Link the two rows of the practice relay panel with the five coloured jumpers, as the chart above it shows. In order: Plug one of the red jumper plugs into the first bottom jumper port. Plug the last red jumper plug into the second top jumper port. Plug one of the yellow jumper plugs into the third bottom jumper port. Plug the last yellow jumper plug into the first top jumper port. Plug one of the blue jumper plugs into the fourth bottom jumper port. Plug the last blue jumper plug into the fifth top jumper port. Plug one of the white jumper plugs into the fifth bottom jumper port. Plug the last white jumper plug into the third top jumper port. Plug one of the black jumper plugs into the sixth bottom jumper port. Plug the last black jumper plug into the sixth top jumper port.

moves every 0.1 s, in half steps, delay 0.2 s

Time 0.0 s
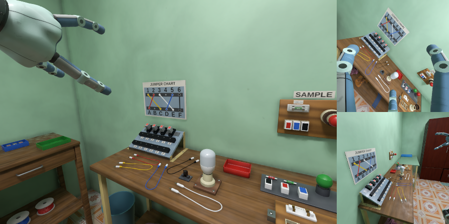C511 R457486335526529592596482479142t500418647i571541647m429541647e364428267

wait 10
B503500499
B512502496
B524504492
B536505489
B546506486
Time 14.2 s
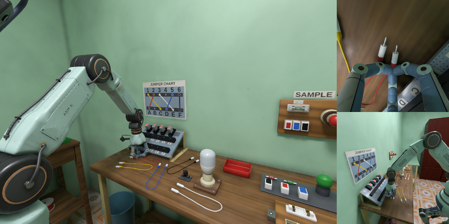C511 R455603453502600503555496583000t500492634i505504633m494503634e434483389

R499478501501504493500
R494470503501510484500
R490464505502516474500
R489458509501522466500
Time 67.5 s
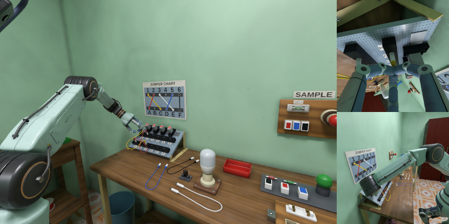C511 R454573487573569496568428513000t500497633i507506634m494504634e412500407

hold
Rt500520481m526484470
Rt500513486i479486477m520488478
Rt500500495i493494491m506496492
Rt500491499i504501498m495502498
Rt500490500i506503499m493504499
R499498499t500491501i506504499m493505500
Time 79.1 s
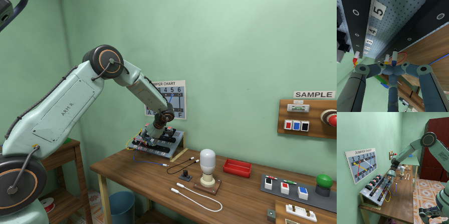C511 R468580456452575547455525414000t500494634i505505634m494504633e450481377

R503510506
R505516507
R505520510t500522479
R508524512i475483470
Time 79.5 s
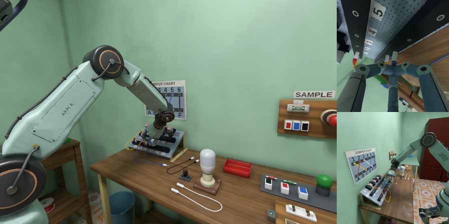C511 R468581456452574547455525414000t500495634i505505634m494505633e451482377

R508526512
R508532512
R508538515
R508538515
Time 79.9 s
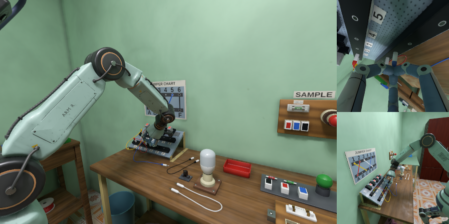C511 R469582456452574547455526414000t500495634i505505633m494505633e452483378

hold
R505528510
R502518507
R500512503
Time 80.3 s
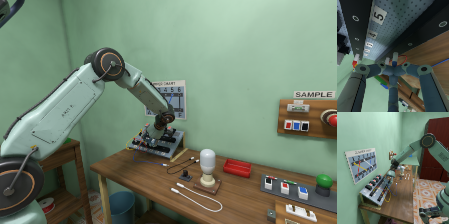C511 R469582457453574547455526414000t500495633i505506633m494505633e451483378

R499504501
R499500499
R497498497
hold
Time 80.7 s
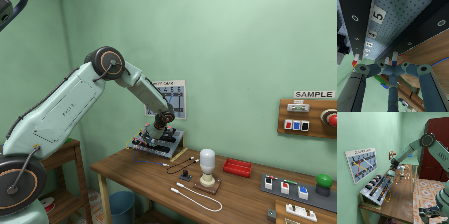C511 R469581456453575547455525414000t500495634i505505633m494505633e451482377

Rt500520482i477484474m524485474
Rt500522479i475483470m526484470
hold
Rm526484471
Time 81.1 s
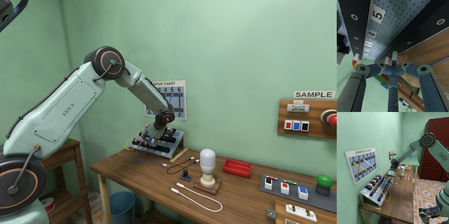C511 R469581456452575547455525414000t500495634i505505634m494504633e451482377

Rt500515485i481487479m520488479
Rt500502494i495495492m506496492
Rt500492498i506501498m495502499
Rt500491498i508503499m493503499
R500498500t500492500i508504501m492505501
Rt500496500i504502501m496503501
Rt500500501m499501501
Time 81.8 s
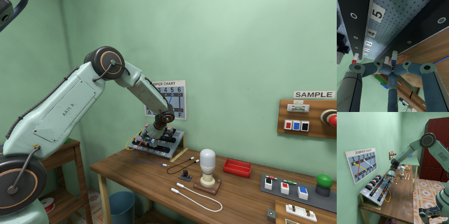C511 R469581456452575547455525414011t500486632i511507632m489506632e451482377

Rt500498500i502501500m498501500
R501496499
R506492497t500498500m498501500
R511482497
R518470498
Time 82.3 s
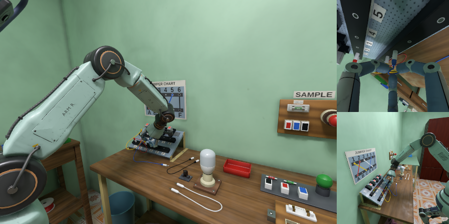C511 R469580456452575547455525414018t500483632i514508633m486508632e451481377

R525456499
R528450499
R521462498504492493500
R513478498511480485500
